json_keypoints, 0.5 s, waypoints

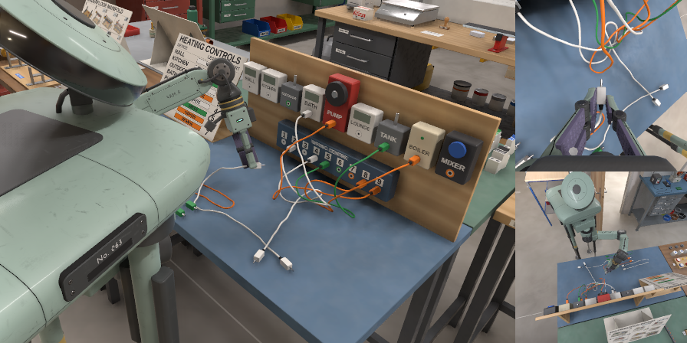R 658 -28 965, -6 -42 -91, -72 -61 32, 14. Base. Camera -258 -466 1558, 78 35 -52, 44 -90 5
{"arm": {"points": [664.2, 22.1, 1073.7, 669.8, -17.4, 959.3, 645.4, -38.2, 970.3]}, "base": [0.0, 0.0, 0.000]}

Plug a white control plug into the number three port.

{"arm": {"points": [738.1, 6.0, 1061.2, 750.7, -44.5, 952.6, 742.0, -60.5, 960.9]}, "base": [0.2, -0.1, 0.000]}
